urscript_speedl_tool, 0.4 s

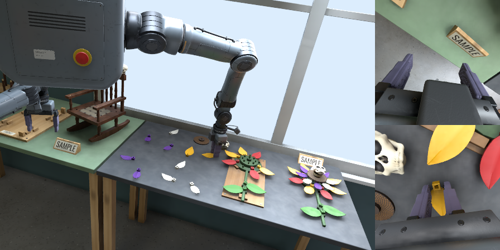R 231 722 1168, 0 100 0, 29 0 -96, 27. L -542 616 1046, 0 100 0, 98 0 17, 94. Base. Camera 739, 6 45 89, 99 -13 0

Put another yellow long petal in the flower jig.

speedl(in_tool([0.000, 0.000, 0.000, 0.00, 0.00, 0.00]), a=5) # right
rq_move(228) # right
speedl(in_tool([0.000, 0.000, 0.000, 0.00, 0.00, 0.00]), a=5) # left
rq_move(0) # left
set_base([0.000, 0.000, 0.000])
